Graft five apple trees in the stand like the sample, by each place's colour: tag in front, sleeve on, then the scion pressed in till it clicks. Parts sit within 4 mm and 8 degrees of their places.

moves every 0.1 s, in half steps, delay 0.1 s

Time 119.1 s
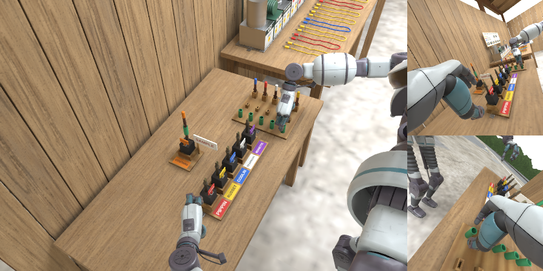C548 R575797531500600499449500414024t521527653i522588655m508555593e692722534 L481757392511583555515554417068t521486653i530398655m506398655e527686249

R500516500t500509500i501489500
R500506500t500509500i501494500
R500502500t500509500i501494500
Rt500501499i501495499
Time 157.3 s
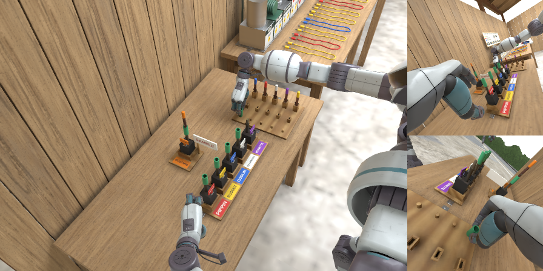C548 R525797561500600500449500414006t521538653i524575655m509554588e631728532 L481757392511583555515554417068t521486653i530398655m506398655e527686249

R500456500t501511497i501488496m500500496
R498452499
R499436494i502487496m500500496e513476515
R501422486500498500500e518474519
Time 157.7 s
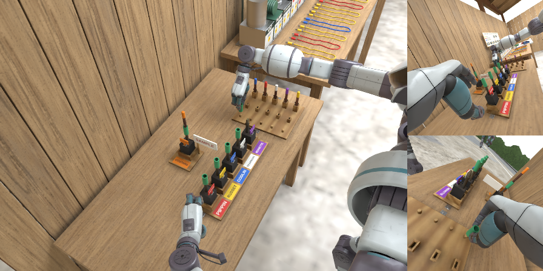C548 R525788561499600500449500414006t522538653i524575655m509554583e632726534 L481757392511583555515554417068t521486653i530398655m506398655e527686249

R502410461i502488497m500501497e526478518
R507412437497498500500e533486513
R508424415497496500500e535494510
R511442399m500501499
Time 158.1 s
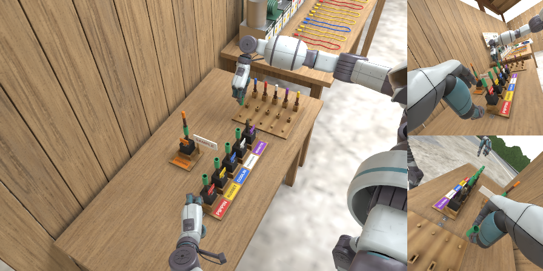C548 R526770553499600501450500413007t521538653i524575655m509555580e638722537 L481757392511583555515554417068t521486653i530398655m506398655e527687249

R511454389
R508450392497496500500
R509454398
R509462408
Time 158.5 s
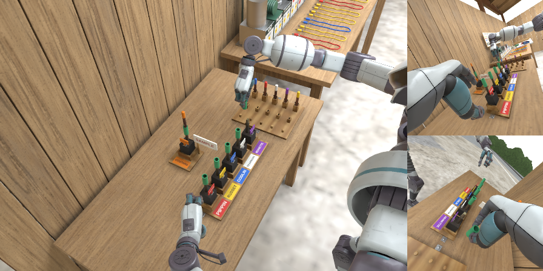C548 R528758531499600501452500412007t521538653i524574655m509556579e645722538 L481757392511583555515554417068t521486653i530398655m506398655e527686249

R506484434497498500500
R504506462
R501518486
R500514497
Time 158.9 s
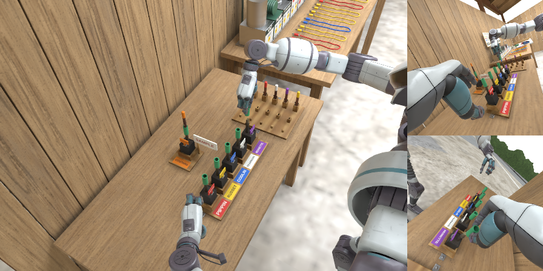C548 R530754516499600500453500412007t521538653i524574655m509556579e647724538 L481757392511583555515554417068t521486653i530398655m506398655e527686249

R500510500498500499500
hold
R498502499
hold
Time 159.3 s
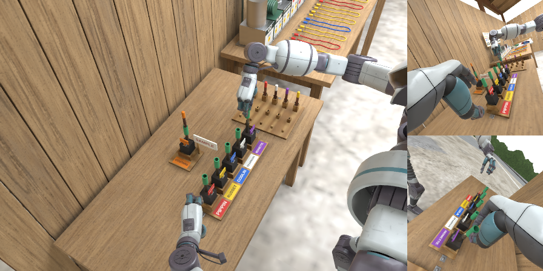C548 R530757516499600499453499412007t521538653i524574655m509556579e647725537 L481757392511583555515554417068t521486653i530398655m506398655e527686249

hold
Rt502512497
R502502501
R501508498497500500500
R502516497e507502501
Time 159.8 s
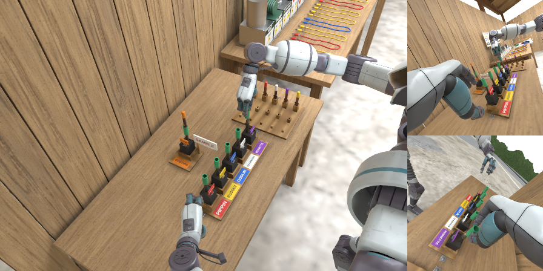C548 R529757516499600499453499412007t522538653i524575655m509556579e647725537 L481757392511583555515554417068t521486653i530398655m506398655e527686249

R502524497497500500500
R500528500
R500532500
R500530500
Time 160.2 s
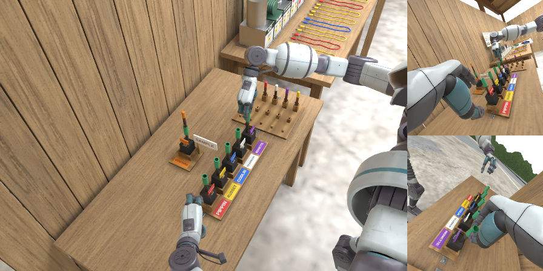C548 R530762515499600497453497412007t522538653i524574655m509556579e648726537 L481757392511583555515554417068t521486653i530398655m506398655e527686249

R500522500
R500514500
R500508500
hold
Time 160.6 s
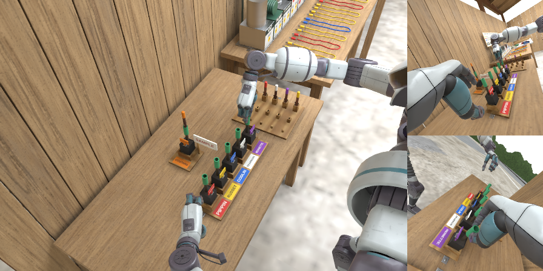C548 R530766515499600497453497412007t522538653i524574655m509556579e648728536 L481757392511583555515554417068t521486653i530398655m506398655e527686249

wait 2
R500502500t501508498i501491497
Rt500503499i500497499
Rt500499500i500501500
hold
R500500500t500499500i500501500
Ri500501500
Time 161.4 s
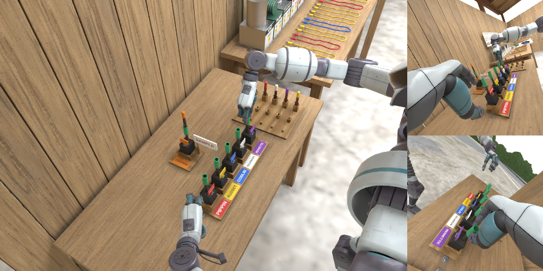C548 R530767515499600497453497412009t522536653i524576655m509556579e649728536 L481757392511583555515554417068t521486653i530398655m506398655e527686249

Rt501497500i500503500
Rt500493500i499509499m500499503
Rt500490500i499511499m500498505
R500496500t499493500m500498509
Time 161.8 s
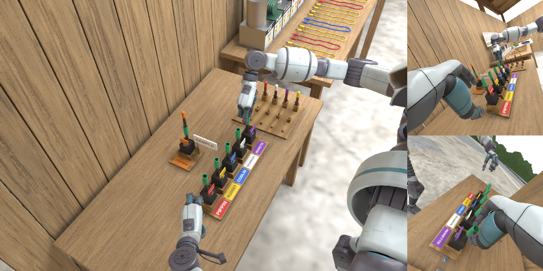C548 R530767515499600497453497412014t522533653i524579655m509556579e649728536 L481757392511583555515554417068t521486653i530398655m506398655e527686249

R500486500t500497500m500499509
R500472503t500501500i499501500m499501508
R503452510
R510440523
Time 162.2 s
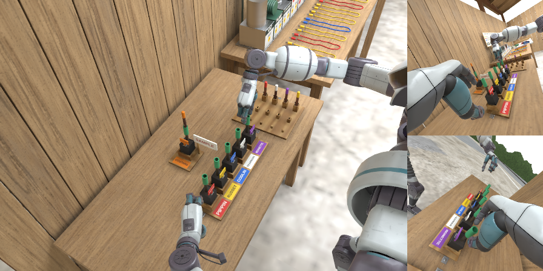C548 R530762516499600498453497412023t522527653i522588654m509554591e648726537 L481757392511583555515554417068t521486653i530398655m506398655e527686249

R524458560m500500502
R536490597500502500500m500500501
R545508614501502498500e535474514
R547508618503502500500e532472515
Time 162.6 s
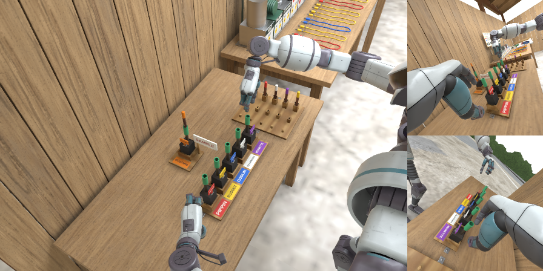C548 R534755527499600498453497412023t522528653i522588654m508554593e651722539 L481757391511582555515554417068t521486653i530398655m506398655e527686249

R546504617503502500500e524474511
R545506614e515478510
R545504614501502498500
R544506616501504498500
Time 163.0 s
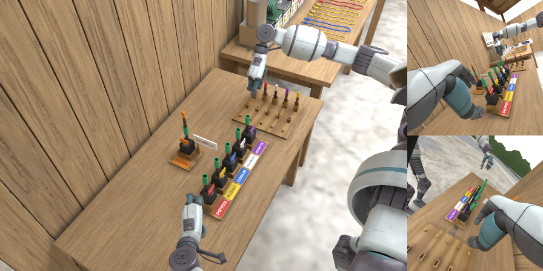C548 R544757552499600498452498412023t522528653i522588654m508554593e657717542 L481757392511583555515554417068t521486653i530398655m506398655e527686249

R544508616504504498500
R544512613
R539526602504502498500
R533542584
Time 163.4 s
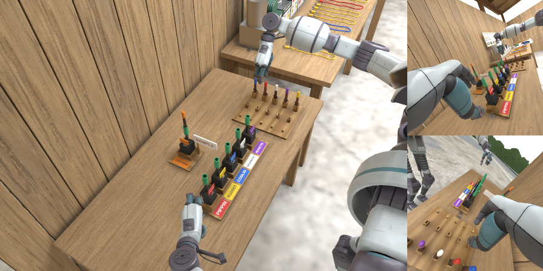C548 R554758577499600499450499413023t522528653i522588654m508554592e656713543 L481757392511583555515554417068t521486653i530398655m506398655e527686249

R521550554
R509546527e488502499
R502534507
R500518500
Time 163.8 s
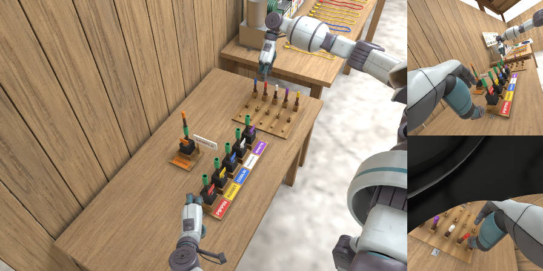C548 R559769590500600500449500414023t522528653i522588654m508554592e652713543 L481757392511583555515554417068t521486653i530398655m506398655e527686249

R498508499
R500506500
hold
hold
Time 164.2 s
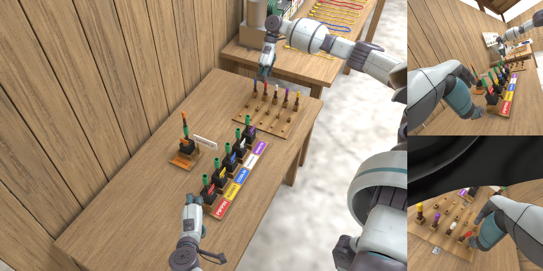C548 R559770590500600500449500414023t522528653i522588654m508554592e651714543 L481757392511583555515554417068t521486653i530398655m506398655e527686249

hold
R498514499t500501500
R497528498t500505500i501496500
R498536499
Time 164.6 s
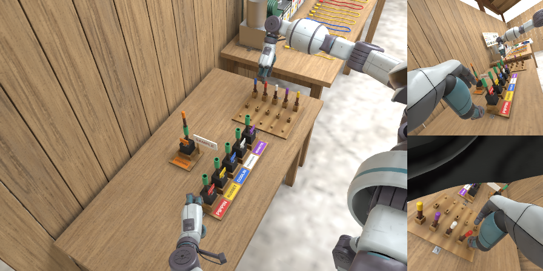C548 R559772590500600500449500414023t522528653i522588654m508554592e651714543 L481757392511583555515554417068t521486653i530398655m506398655e527686249

R499534502
R500530500t500504500i500496500
R501526498
R500518500t500503500i500496500
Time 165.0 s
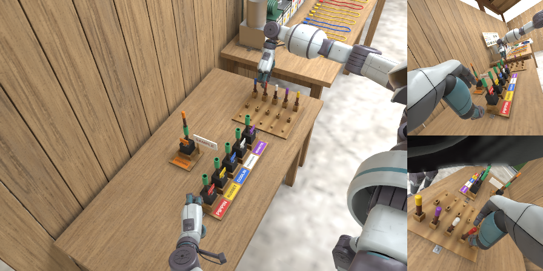C548 R559779590500600500449500414015t522534653i523583655m508554593e650717541 L481757392511583555515554417068t521486653i530398655m506398655e527686249

R500512500t499503500i500496500
Rt499503500i500496500
Rt499504500i500496500
Rt500504500i500496500
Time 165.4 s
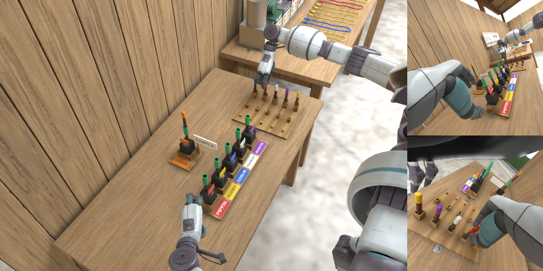C548 R559781590500600500449500414009t521537653i523579655m508554593e649718541 L481757392511583555515554417068t521486653i530398655m506398655e527686249

Rt500504500i500496500
Rt500504500i500496500
Rt500504500i500496500
Rt500504500i500496500
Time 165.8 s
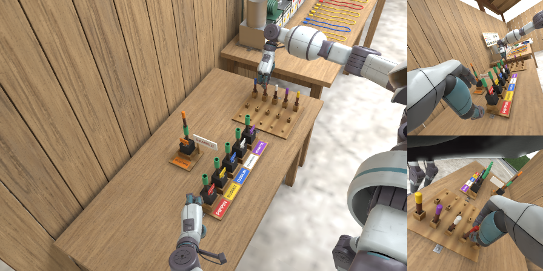C548 R559781590500600500449500414003t521542653i524575655m508554593e649718541 L481757392511583555515554417068t521486653i530398655m506398655e527686249

R500494500t500502499i500498499
R500484500t501505498i501494498m500500498
R500470500t501509497i502491497m500499496
R500460500t501510497
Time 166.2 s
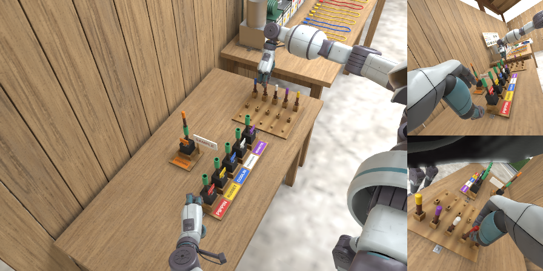C548 R559778590500600501449500414001t521543653i524573655m508554591e650717541 L481757392511583555515554417068t521486653i530398655m506398655e527686249

R500454500i501491497m500500496
R500448500m500500496
R489446489m500500496e504480508
R461448462m500500496e496486505
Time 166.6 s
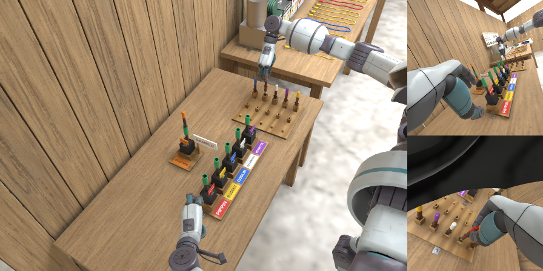C548 R559769590500600501449501414000t521543653i524573654m508554587e651715542 L481757392511583555515554417068t521486653i530398655m506398655e527686249

R437456435e486498499
R422466418m500500496e475508496
R414468412e467510494
R414472409m500500496e459510491
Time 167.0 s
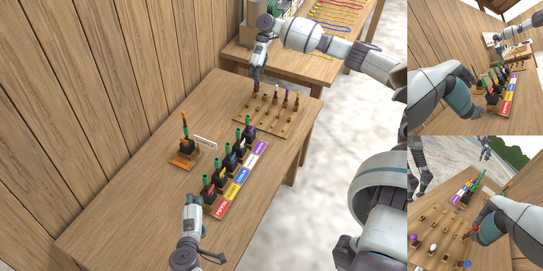C548 R543759573500600501449501414000t521543653i524573654m508554582e647714542 L481757392511583555515554417068t521486653i530398655m506398655e527686249

R414474409e453510489
R415474408498498503500m500501498e450510489
R418476403e449512488
R420474401e448508485
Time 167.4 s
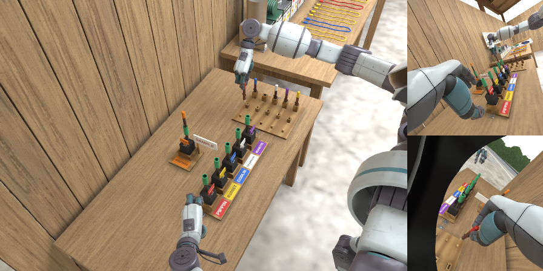C548 R527754556500600500450500413000t521543653i524573654m508555579e639715541 L481757392511583555515553417068t521486653i530398655m506398655e527686249

R427472399
R434476393
R440476389
R442472389
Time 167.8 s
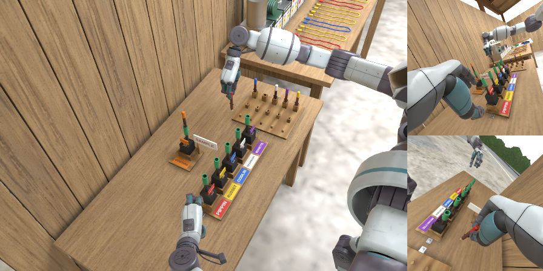C548 R510748530500600500450500413000t521543653i524573654m508555579e626718536 L481757392511583555515554417068t521486653i530398655m506398655e527686249

R445472388e451504482
R445474388e448500479
R446474387e443502476
R452474383499498502500e444504474
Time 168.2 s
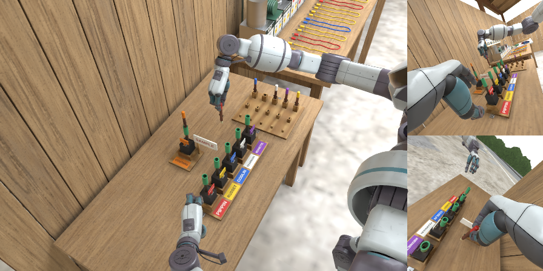C548 R498742506500600500450500413000t521543653i524573654m508555579e614719532 L481757392511583555515554417068t521486653i530398655m506398655e527686249

R459474381
R464472380
R471474378
R478474376
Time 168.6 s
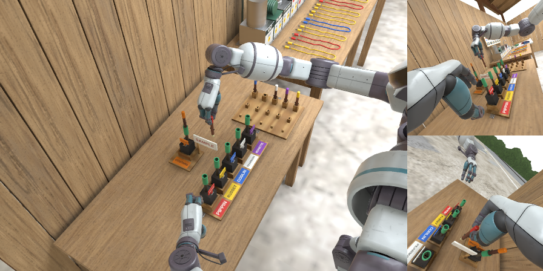C548 R491737484499600500451500413000t521543653i524573654m508555579e606719527 L481757392511583555515554417068t521486653i530398655m506398655e527686249

R478474376
R479474374e447496464
R481476378e446494462
R482480384499498502500e447496461
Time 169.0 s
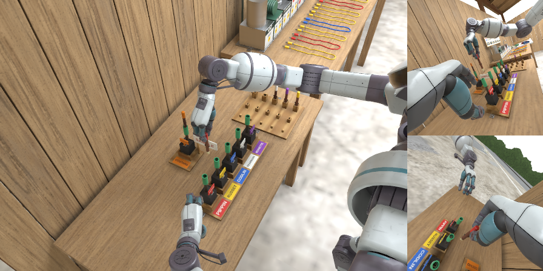C548 R485731454499600501451500413000t521543653i524573654m508555579e591719518 L481757392511583555515554417068t521486653i530398655m506398655e527686249

R484494401
R488504427
R494510459
R500514484
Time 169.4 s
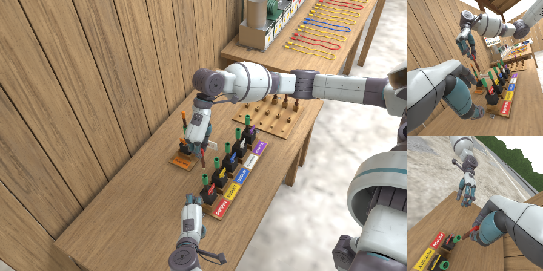C548 R483731438499600500452500413000t521543653i524573654m508555579e585719512 L481757392511583555515554417068t521486653i530398655m506398655e527686249

R501512498
hold
R500504500
hold
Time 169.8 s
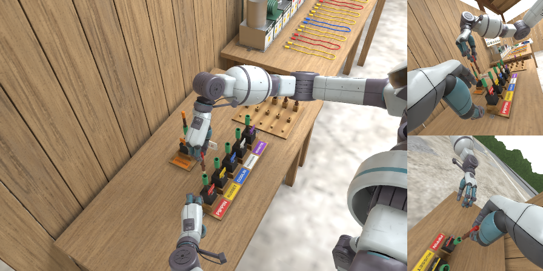C548 R483733437499600500452499413000t521543653i524573654m508555579e584721511 L481757392511583555515554417068t521486653i530398655m506398655e527686249

hold
hold
R502510501497500500500
R504520501494500501500
R504530501
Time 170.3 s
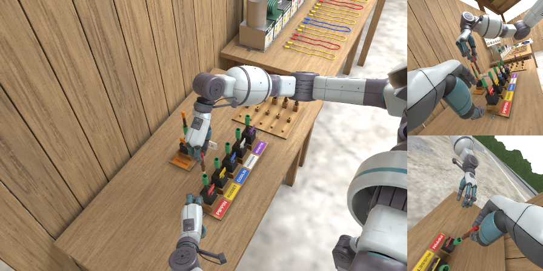C548 R483733437499600499452499413000t521543653i524573654m508555579e585722511 L481757392511583555515554417068t521486653i530398655m506398655e527686249

R503532500
R501538498
R500538500
R500528500
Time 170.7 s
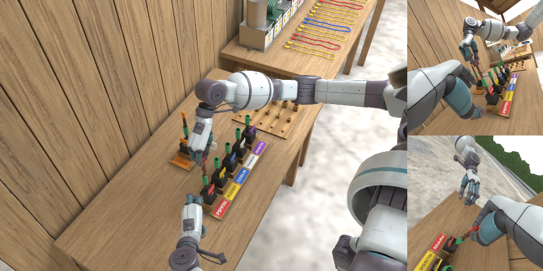C548 R484742437498600497452497413000t521543653i524573654m508555579e588727510 L481757392511583555515554417068t521486653i530398655m506398655e527686249

R500518500
R500508500
hold
hold
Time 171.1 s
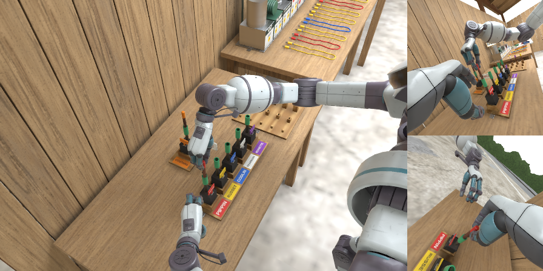C548 R483745437498600497452497413000t521543653i524573654m508555579e589728510 L481757392511583555515554417068t521486653i530398655m506398655e527686249

hold
Rt502508498i501492498m500501500
R500498500t501503499i501497499
Rt500499500i500501500m500499500
Rm500499500
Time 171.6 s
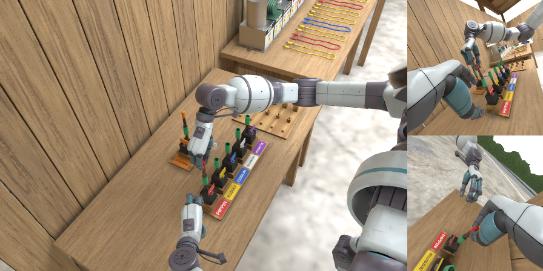C548 R483745437498600497452497413001t522543653i524573655m509556579e589728510 L481757392511583555515554417068t521486653i530398655m506398655e527686249

Rt500499500
Rt500499500i500501500
Rt500498500i500502500
Rt500494500i499507500m500500502
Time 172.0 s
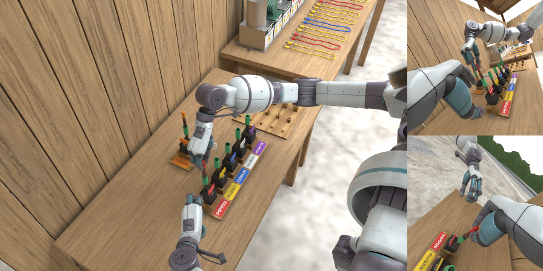C548 R484745437498600497452497413003t521541653i524575655m509555579e589728510 L481757392511583555515554417068t521486653i530398655m506398655e527686249

R500498500t500490500i498510500m500500505
R500496500t500489500i498511500m500499505
R500486500m500499509
R502472501m500500506
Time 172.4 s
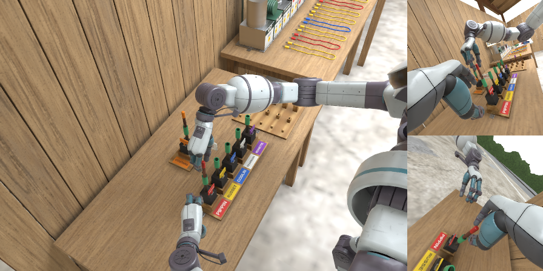C548 R484744437498600497452497413019t521531653i522585655m509554584e589728510 L481757392511583555515554417068t521486653i530398655m506398655e527686249

R510452510m500501505
R523444526m500500503
R547458557m500500503
R569480584m500500503
